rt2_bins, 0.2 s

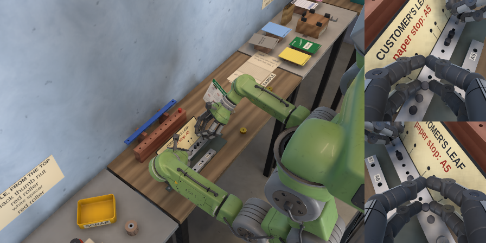R 537 -68 75, 31 64 -71, 90 -43 0, 0, tips 18 -5 146, 18 8 146, -18 12 148, -18 -12 147. L 536 63 73, 32 -63 -71, -90 -44 0, 0, tips 18 6 146, 18 -7 146, -18 -12 147, -18 12 147. Base. Camera 20 602 1078, 46 -50 -74, -77 -64 -5

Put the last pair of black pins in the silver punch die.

0 128 128 124 128 128 128 255 128 128 128 128 128 128 128 128 128 128 128 128 128 128 124 128 128 128 255 128 128 128 128 128 128 128 128 128 128 128 128 128 128 128
